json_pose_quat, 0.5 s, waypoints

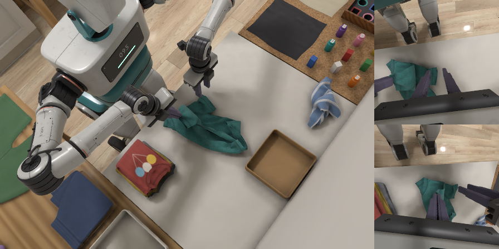R 363 -55 84, 18 35 -92, 33 86 39, 2. L 387 86 61, 0 -1 -100, 13 99 -1, 40. Base. Camera 692 -330 1065, -26 25 -93, 85 52 -10
{"right": {"position": [0.363, -0.055, 0.084], "rotation": [0.059, 0.182, 0.963, 0.192], "gripper": 0.002}, "left": {"position": [0.387, 0.086, 0.061], "rotation": [0.002, 0.063, 0.998, -0.005], "gripper": 0.040}, "base": [0.000, 0.000, 0.000]}

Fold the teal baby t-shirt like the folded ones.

{"right": {"position": [0.362, -0.061, 0.086], "rotation": [0.057, 0.175, 0.965, 0.187], "gripper": 0.000}, "left": {"position": [0.386, 0.082, 0.057], "rotation": [0.003, 0.064, 0.998, -0.003]}, "base": [0.001, 0.000, 0.000]}
